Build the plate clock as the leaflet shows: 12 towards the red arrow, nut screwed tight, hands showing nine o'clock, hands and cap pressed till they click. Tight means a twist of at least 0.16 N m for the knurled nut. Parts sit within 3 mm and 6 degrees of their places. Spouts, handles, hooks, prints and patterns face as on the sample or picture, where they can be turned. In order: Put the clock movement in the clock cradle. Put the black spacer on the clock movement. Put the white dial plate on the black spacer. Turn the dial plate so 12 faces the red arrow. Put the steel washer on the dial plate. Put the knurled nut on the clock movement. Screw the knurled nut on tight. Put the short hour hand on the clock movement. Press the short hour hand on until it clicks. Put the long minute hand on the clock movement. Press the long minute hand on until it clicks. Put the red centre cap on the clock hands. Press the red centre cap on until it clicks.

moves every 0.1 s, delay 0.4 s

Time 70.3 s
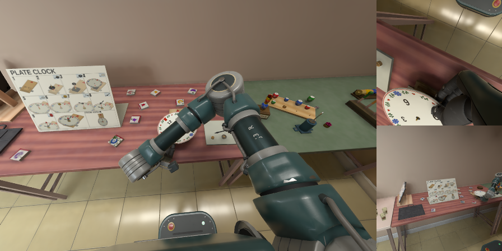C552 R483623322526517595512597479000t515539624i521552626m502550624r487547622l472549609e527558319 E495552

hold
R499500499497501503500
R499500500494502506500
R499500500493502508500
R500501500493502508500t500533483i498477488m503491495
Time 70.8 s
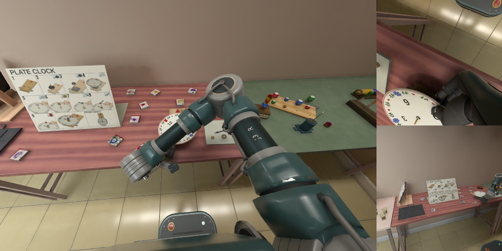C552 R483623322526517595512597480000t515539624i521552626m502550624r487547622l472549609e527559319 E495552

Rt499512496i499492497m501497499r500499500
Rt500499500i500501500m500501500r500501500
R499499499500500500500i500502500r500502500l500502500
Rt500499500i500502500m499502500r500503500l500503500
